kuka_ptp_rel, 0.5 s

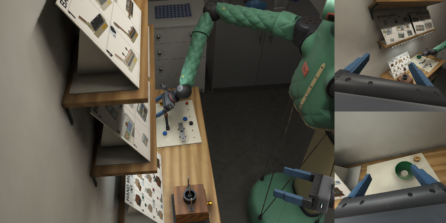R joints 86 47 -120 106 10 -54 -76, 864 -255 160, 82 -2 -57, -2 -100 0, 110. L joints 1 53 54 122 104 -75 144, 528 609 684, 82 -55 -16, -57 -74 -35, 110. Torso joints 895. Base. Camera 863 1073 1495, -4 -70 -72, -99 10 -5

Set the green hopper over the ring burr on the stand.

R: PTP_REL {A1 -4.34, A2 -0.54, A3 -0.08, A4 -9.88, A5 -5.25, A6 7.71, A7 3.21}
L: PTP_REL {A1 0.00, A2 -0.03, A3 0.10, A4 -0.05, A5 0.06, A6 -0.08, A7 -0.04}
